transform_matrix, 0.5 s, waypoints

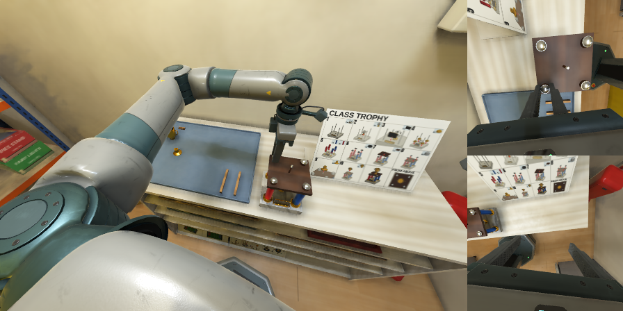R 527 -373 355, 0 0 -100, 0 -100 0, 128. L 533 75 170, 0 0 -100, -95 -33 0, 23. Head 28 49. Camera 125 34 608, 58 31 -75, 47 -88 0
right matrix: 1.000 0.000 -0.002 0.527 0.000 -1.000 0.001 -0.373 -0.002 -0.001 -1.000 0.355; gripper: 0.128
left matrix: 0.326 -0.945 0.001 0.533 -0.945 -0.326 -0.004 0.075 0.004 0.001 -1.000 0.170; gripper: 0.023
head: 0.485 0.850

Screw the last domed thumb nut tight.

right matrix: 1.000 0.000 -0.002 0.527 0.000 -1.000 0.000 -0.372 -0.002 0.000 -1.000 0.355
left matrix: 0.947 -0.321 0.003 0.533 -0.321 -0.947 0.001 0.076 0.002 -0.002 -1.000 0.169; gripper: 0.038
